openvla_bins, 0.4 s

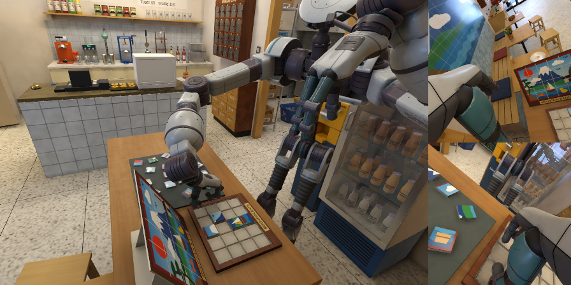R -29 239 878, -5 88 47, 82 -23 52, 29, tips 24 24 134, 24 92 135, 9 54 93. L 212 -45 452, -5 88 47, 75 -28 60, 119, tips 22 14 152, 30 -130 154, 6 -130 154. Base. Camera 666, 5 -88 -47

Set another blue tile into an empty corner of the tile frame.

79 107 176 131 83 105 61 128 128 128 128 128 128 128 128 128 128 128 128 128 128 128 255 128 128 128 128 128 128 128 128 128 128 128 128
